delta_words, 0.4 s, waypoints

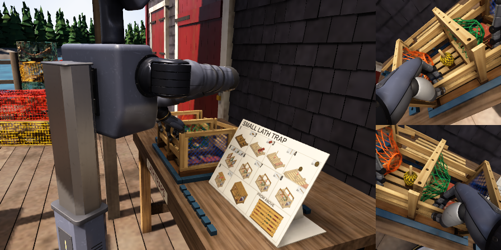R -58 404 1208, -9 96 26, 96 2 27, 8, tips 14 34 125, 23 56 126, 7 58 125, -10 43 55, -22 42 51. L -114 405 1360, 4 100 -7, -94 1 -33, 8, tips 15 -35 125, 24 -58 125, 6 -58 126, -10 -42 56, -22 -42 51. Base. Camera 545, 0 27 96, 100 -2 0

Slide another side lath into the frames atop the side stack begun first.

R right 0 open 10t501497499i500508499m500506500r500498505l501498505 L right 0 open 11t500506499i500495500m500494499r500501506l500502504 B500500500
